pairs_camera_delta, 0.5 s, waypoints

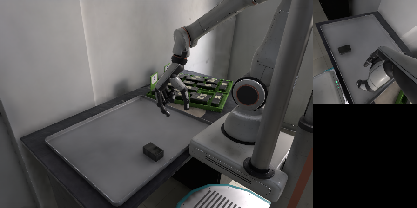R 84 23 919, 37 91 18, -91 31 28, 39, tips 22 25 177, 22 108 178, 9 62 105, -14 57 94, -30 55 85. Camera 573, 0 -89 -46

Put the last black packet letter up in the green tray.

position x=-63 y=+54 z=-64 rotation rx=-11.7 ry=-31.1 rz=-1.6 grip=+1 thumb thumb_x=+0 thumb_y=+0 thumb_z=+0 middle middle_x=+0 middle_y=+0 middle_z=+0 ring ring_x=+0 ring_y=+0 ring_z=+0 little little_x=+0 little_y=+0 little_z=+0
